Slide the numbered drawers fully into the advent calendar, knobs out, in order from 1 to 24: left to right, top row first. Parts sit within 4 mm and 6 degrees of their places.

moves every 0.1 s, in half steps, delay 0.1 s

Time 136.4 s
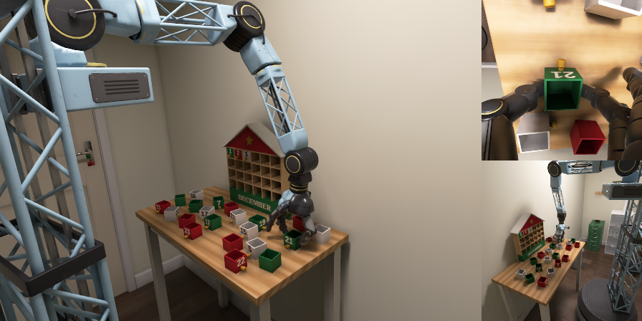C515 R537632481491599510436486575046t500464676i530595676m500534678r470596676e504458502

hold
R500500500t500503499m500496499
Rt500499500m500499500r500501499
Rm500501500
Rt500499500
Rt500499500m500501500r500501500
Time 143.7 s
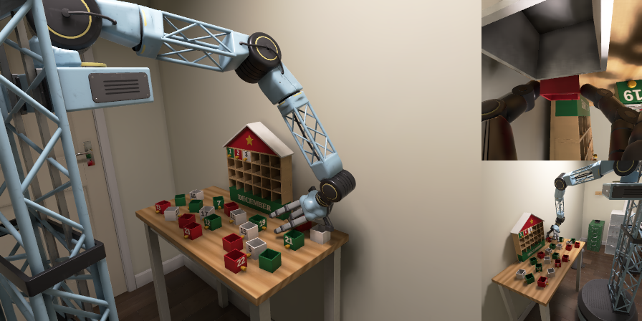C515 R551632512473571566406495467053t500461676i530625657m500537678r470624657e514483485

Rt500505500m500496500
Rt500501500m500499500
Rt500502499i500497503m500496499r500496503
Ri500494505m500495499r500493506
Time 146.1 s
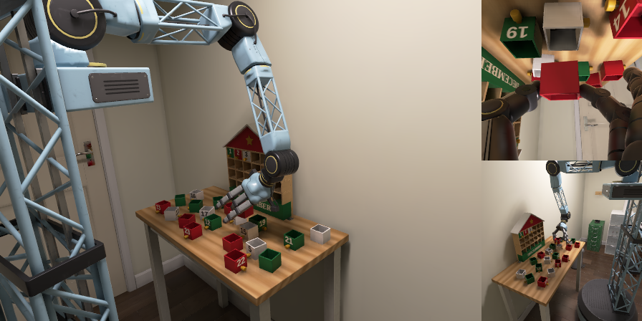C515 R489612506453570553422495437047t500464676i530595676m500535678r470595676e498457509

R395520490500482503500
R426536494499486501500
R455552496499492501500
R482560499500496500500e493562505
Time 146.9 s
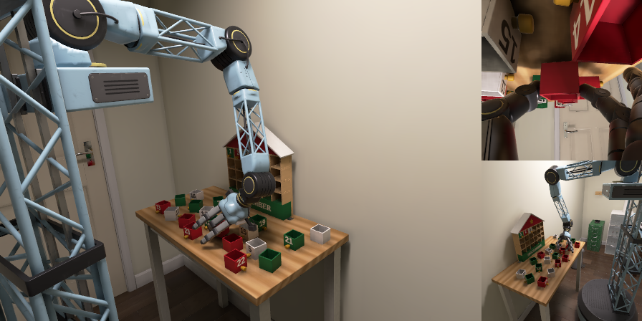C515 R472630505447570547430494429047t500464676i530595676m500535678r470595676e494475512

hold
R500500500
hold
hold
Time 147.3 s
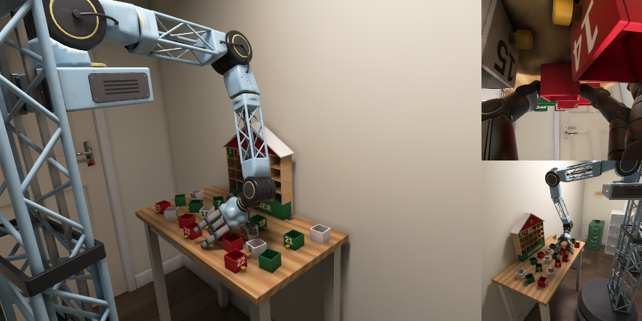C515 R472632505447570547430495429047t500464676i530595676m500534678r470595676e494476512

hold
Rt500503499m500495499
Rt500499500m500499500
Rm500501500
Rt500499500
Rt500499500m500501500
Rt500499500m500501500
Rt500494500i500502499m500505500r500502499
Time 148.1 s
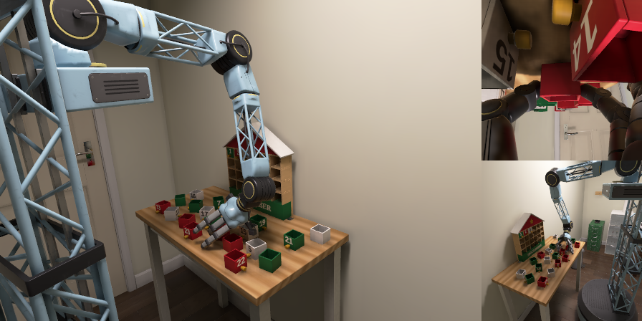C515 R472632505447570547430495429051t500462676i530595676m500536678r470595676e494476512

Rt500495500i500514492m500505500r500514492
Ri500520489m500504500r500520489
Ri500518489m500501500r500518489
Ri500513491r500513491
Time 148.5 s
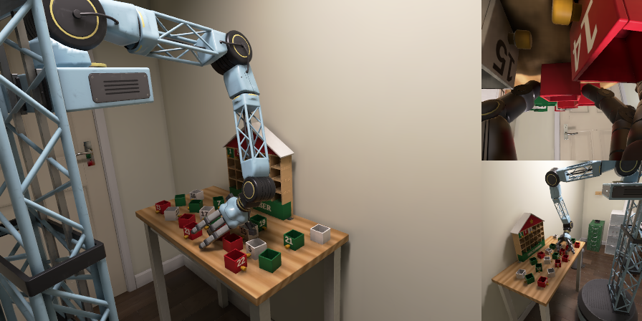C515 R472632505447570547430495429059t500458676i530612666m500540678r470613666e494476512

Ri500511491r500511492
Rr500509493
Ri500506496
Ri500503498
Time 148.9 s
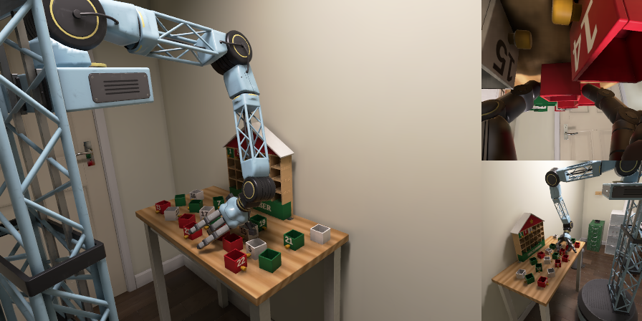C515 R472632505447570547430495429060t500458676i530623658m500540678r470624658e494476512

R500484500
R500454500
R500432500500510500500
R496430499499530501500
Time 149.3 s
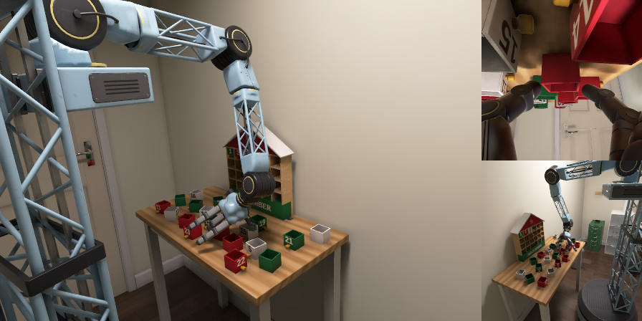C515 R472624505448570549428495431060t500458676i530624657m500540678r470624657e494468513

R493446499497550503500
R489470500497566503500
R487490502497574503500
R485496502499578504500
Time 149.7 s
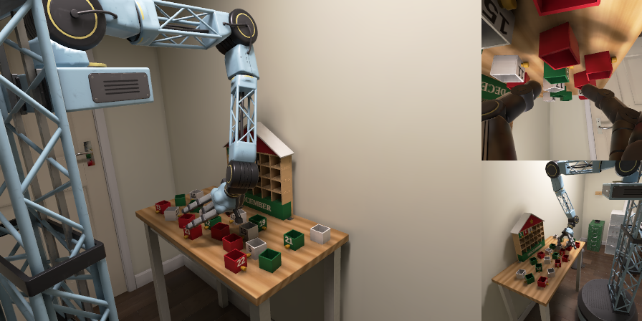C515 R471617505472571564406492468060t500458676i530624657m500540678r470624657e501461506

R487498502499578504500
R487498502499578504500
R487500505499578504500
R486500506499578504500
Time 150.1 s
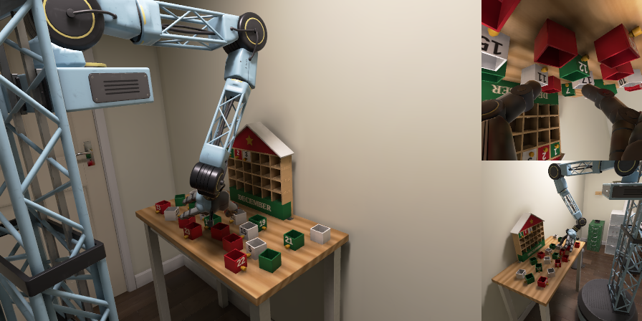C515 R470616506508572569403489523060t500457676i530624657m500540678r470624657e507466499

R486500506499578504500
R488500508500580503500e516556471
R488500508502580504500e516560468
R488498508502578504500e514562467
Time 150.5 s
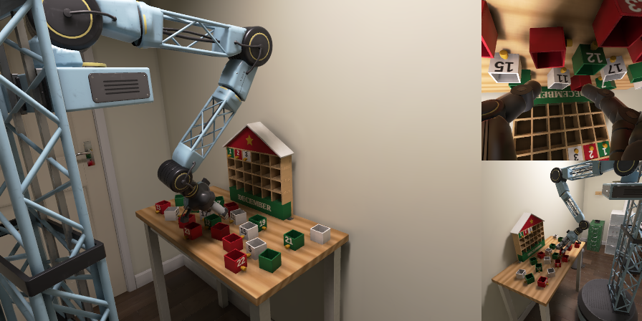C515 R468616507541573554430487571060t500457676i530624657m500540678r470624657e510476493

R489498509502578504500e510566466
R489500512503578503500e510572463
R492500512503580503500e507576460
R492500512503578503500e503578459
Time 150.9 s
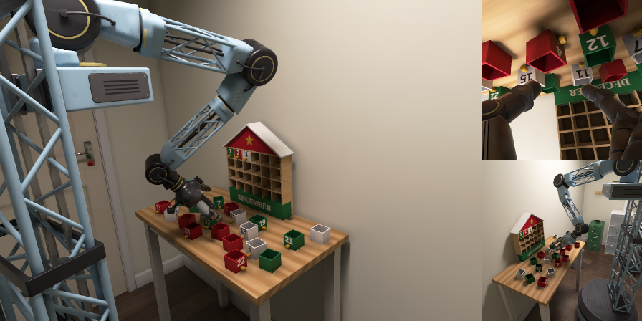C515 R466616508562575526479484596060t500457676i530624657m500540678r470624657e512490486

R492500512504578501500e500578459
R493500510504576501500e489558482
R495500509503566500500e482520519
R496500510503552500500e479482546
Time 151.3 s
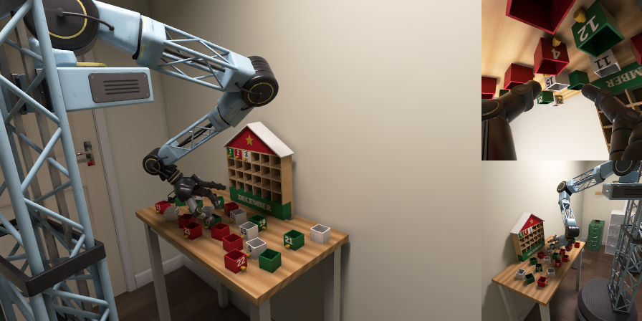C515 R465615509566575493531482593060t500457676i530624657m500540678r470624657e511500482

R496500507503534500500e485472543
R500498503500516500500e492482523
R501500499500504500500
hold
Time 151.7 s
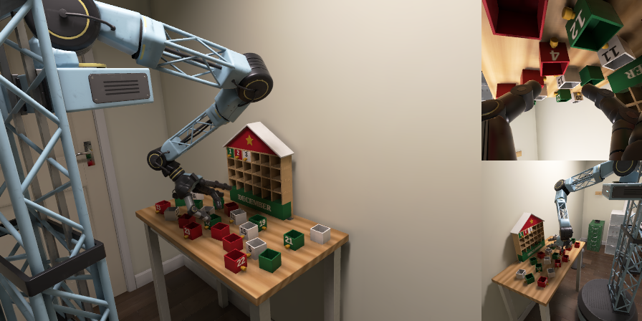C515 R465615509564575483545481587060t500457676i530624657m500540678r470624657e509497487

R499500501
R504512498500502500500
R514534491500504500500
R518552487500504500500
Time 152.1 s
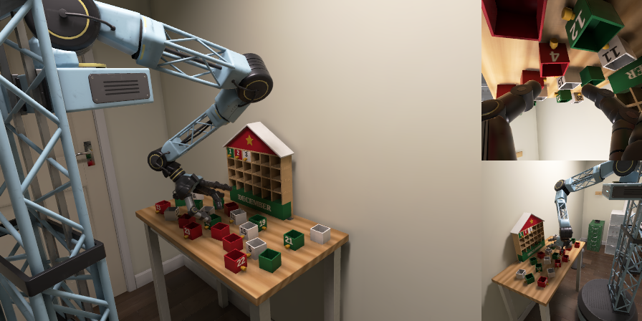C515 R466618509564575482546481587060t500457676i530624657m500540678r470624657e509499487

R511556491e494534489
R503554497501502501500
R500552500
R500538500
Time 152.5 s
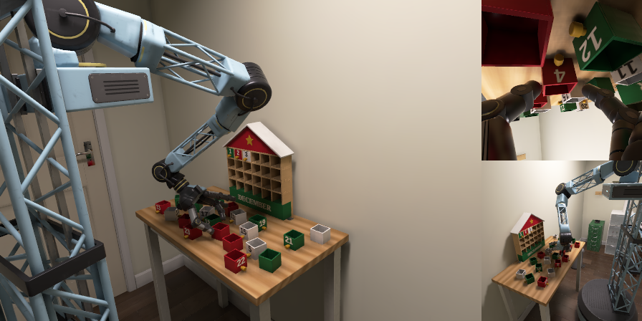C515 R467630508563575481548481586060t500457676i530624657m500540678r470624657e507505486

R500518500
hold
hold
hold
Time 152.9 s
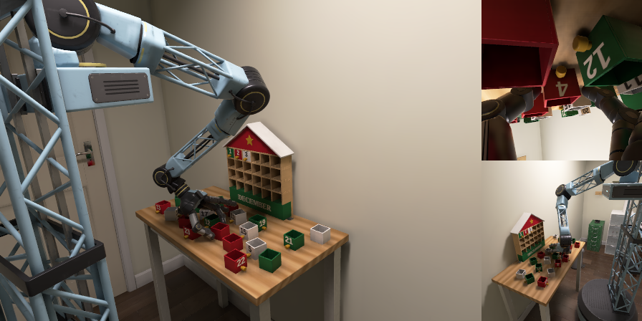C515 R467632508563575482548481586060t500457676i530624657m500540678r470624657e506507486

Rt500503500m500497500
Rt500505500m500495500
hold
Rt500505500m500496500
Rt500505500m500496500
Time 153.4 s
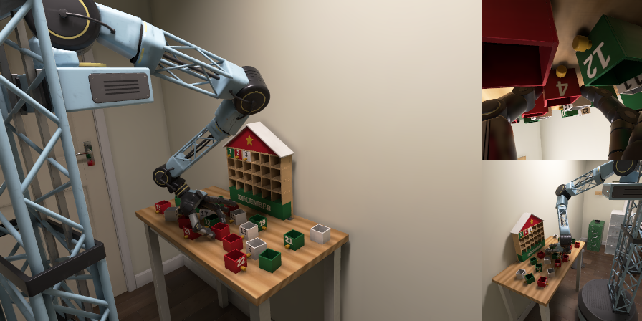C515 R467632508563575482548481586052t500461676i530624657m500536678r470624657e506506486

Rt500501500m500499500
Rt500502499i500496503m500496499r500496504
Ri500494505r500493506
Rt500503499i500493506m500495499r500493506
Ri500493506
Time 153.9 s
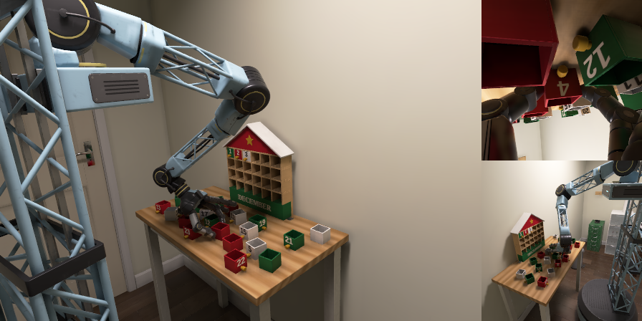C515 R467632508563575482548481586049t500463676i530620661m500535678r470620661e506506486

Ri500493505r500496503
Ri500496503
Ri500498502r500497502
R500484500t500506499i500498501m500491499r500497502
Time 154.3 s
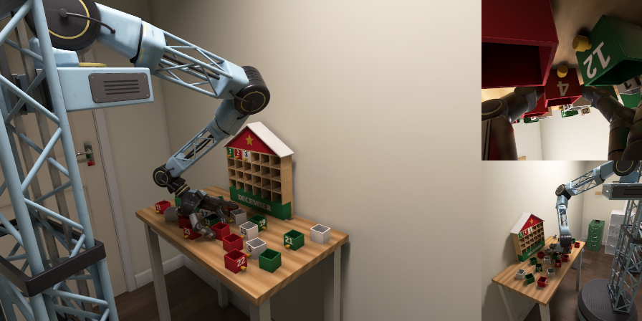C515 R467632508563575482548481586049t500463676i530613666m500535678r470615665e506506486

R499456501t500511498i500497502m500485497r500495503e514474497
R500428503500498500500t500514497i500497502m500481495r500492505e521456495
R503412503500496500500i500493505r500492505e524446495
R512406511497482497500i500492505m500481495r500492505e520428508
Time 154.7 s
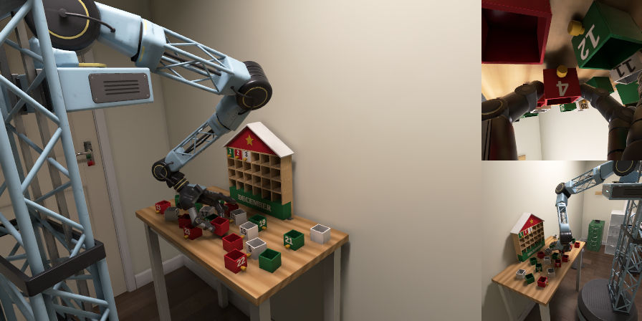C515 R467622508563576483547481586046t500464676i530611668m500533678r470609669e510498485

R524408530496460496500t500513497i500494504r500492505e512404525
R537416545495440493500r500492504e506384535
R543426551497430492500i500497501r500494503e501374534
R546434553498426490500i500498501r500496502e500370527
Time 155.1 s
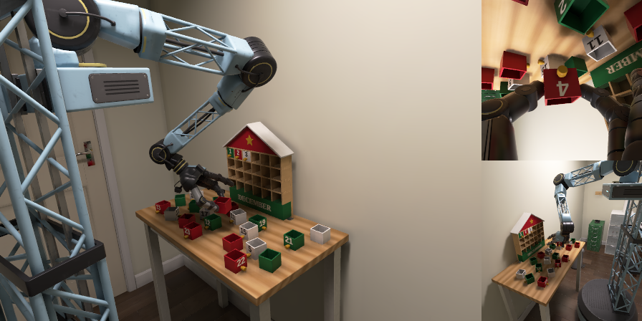C515 R473604515568573502517482597046t500464676i530604672m500533678r470599674e512476491

R547436555498424490500r500496502e502372510
R547440555500424492500i500497502e504368496
R550438555501424493500e502370480
R552440553503424491500i500498501e506374464
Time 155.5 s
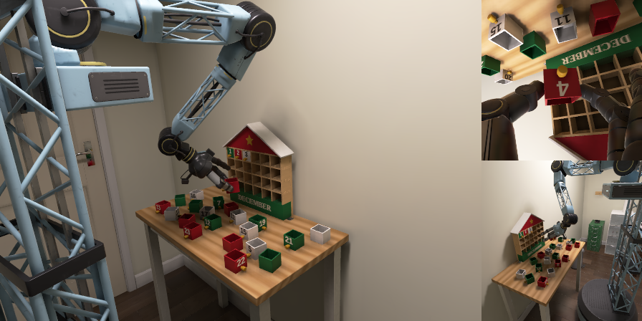C515 R482591527562570537464483592046t500464676i530601674m500533678r470595676e512450491

R552438553504426493500e508374450
R553444552504432496500e508388442
R556452552504442496500e509408440
R556466549503456497500e508438447
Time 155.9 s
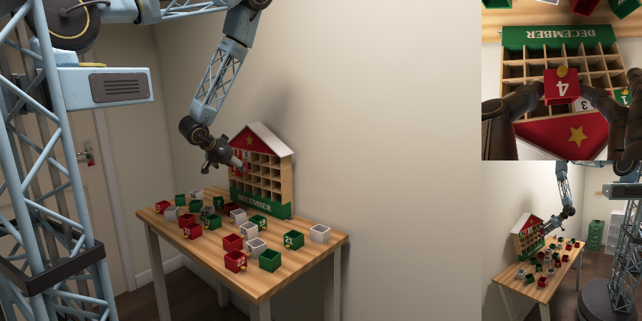C515 R492579539539566564424485563046t500464676i530600675m500533678r470595677e513427481

R550482541e506464467
R537496531e504488484
R519500518e503498494
hold
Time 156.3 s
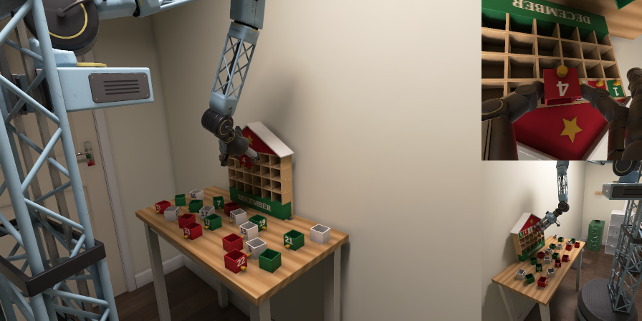C515 R501576547530565570415485551046t500464676i530600675m500533678r470595677e513422477

hold
hold
R499502501501500499500
R497506503503504494500
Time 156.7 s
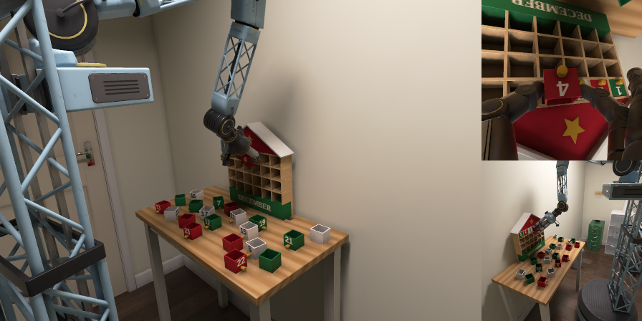C515 R501576547530565570415485551046t500464676i530600675m500533678r470595677e513423477

R500508503503506491500
R504506504
R510502504
R511502502500502500500
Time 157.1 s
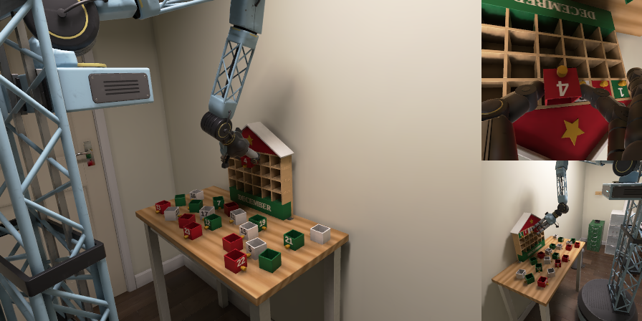C515 R502577548535563570416487553046t500464676i530600675m500533678r470595677e513425480

R510502504499502501500
R506500508494504503500
R506494511492508506500
R505492513490510510500
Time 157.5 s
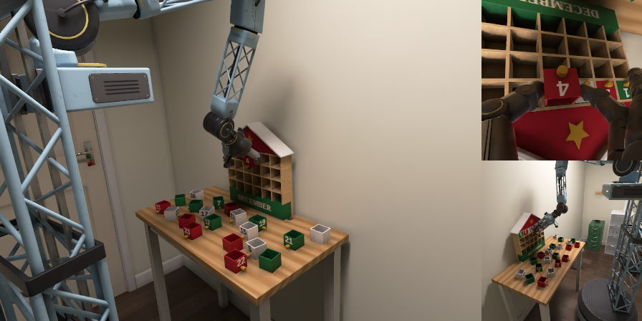C515 R504577549535565568418487555046t500464676i530600675m500533678r470595677e511423481

R506494511492510509500
R507494510493510507500
R505496510495508506500
R505496510496508504500
